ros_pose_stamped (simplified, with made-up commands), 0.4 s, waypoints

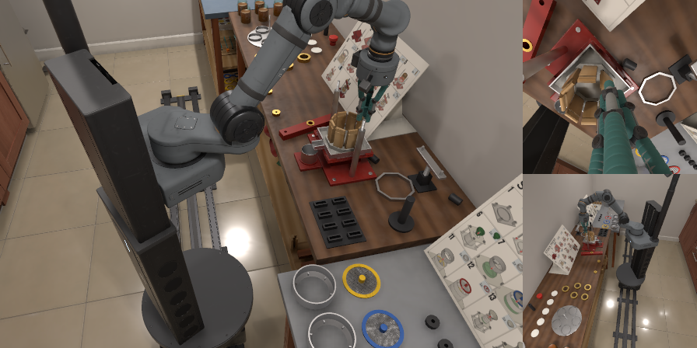R 568 -186 962, 2 4 -100, 90 -43 0, 11. Base. Camera -219 -708 1648, 42 55 -72, 79 -62 -1
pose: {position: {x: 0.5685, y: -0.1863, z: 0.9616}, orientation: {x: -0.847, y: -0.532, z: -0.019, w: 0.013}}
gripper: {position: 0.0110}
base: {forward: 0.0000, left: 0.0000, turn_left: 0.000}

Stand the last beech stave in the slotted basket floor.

pose: {position: {x: 0.5694, y: -0.1854, z: 0.9579}, orientation: {x: -0.847, y: -0.531, z: -0.016, w: 0.007}}
gripper: {position: 0.0000}
base: {forward: 0.0000, left: 0.0001, turn_left: 0.000}
